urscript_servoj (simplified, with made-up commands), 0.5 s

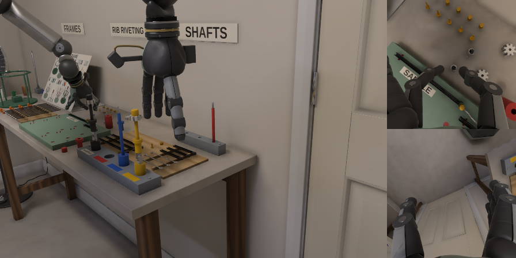R joints -39 133 22 112 -54 21 52, 483 -372 274, 0 0 -100, 0 100 0, 126, tips 0 -75 145, 23 74 147, 0 74 147, -23 74 147. L joints 88 89 -131 106 -36 -43 -118, 386 623 70, 28 48 -83, 82 -57 -5, 26, tips 0 23 145, 23 -102 129, 0 -21 147, -23 -102 129. Torso joints 834. Base. Camera 325 -989 465, 30 90 -32, 94 -33 -4
right: servoj([-0.6836, 2.3274, 0.3872, 1.9514, -0.9505, 0.3635, 0.9029])
right: rq_move(0)
right: set_thumb([0.000, -0.075, 0.145])
right: set_index([0.023, 0.074, 0.147])
right: set_middle([0.000, 0.074, 0.147])
right: set_ring([-0.023, 0.074, 0.147])
left: servoj([1.5388, 1.5482, -2.2812, 1.8526, -0.6233, -0.7436, -2.0599])
left: rq_move(203)
left: set_thumb([0.000, 0.023, 0.145])
left: set_index([0.023, -0.102, 0.129])
left: set_middle([0.000, -0.021, 0.147])
left: set_ring([-0.023, -0.102, 0.129])
set_torso([0.834])
set_base([0.000, 0.000, 0.0000])

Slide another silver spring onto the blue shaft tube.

right: servoj([-0.6845, 2.3280, 0.3874, 1.9502, -0.9501, 0.3640, 0.9027])
left: servoj([1.4965, 1.4880, -2.2997, 1.7974, -0.5670, -0.7242, -2.0425])
set_base([0.000, 0.000, -0.0001])
